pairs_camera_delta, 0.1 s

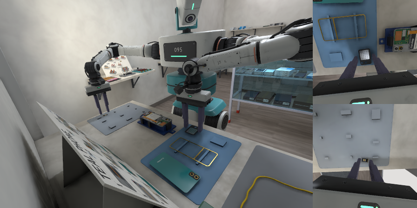R -314 41 897, 10 91 40, -82 30 -48, 33. L 161 98 654, 10 91 40, -75 -19 63, 57. Base. Camera 393, -10 -91 -40

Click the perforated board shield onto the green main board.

R: position x=+0 y=+0 z=+0 | L: position x=+0 y=+7 z=+4 rotation rx=+0.0 ry=+0.1 rz=+0.0 grip=-20 | base forward=+0 left=+0 turn_left=+0.0
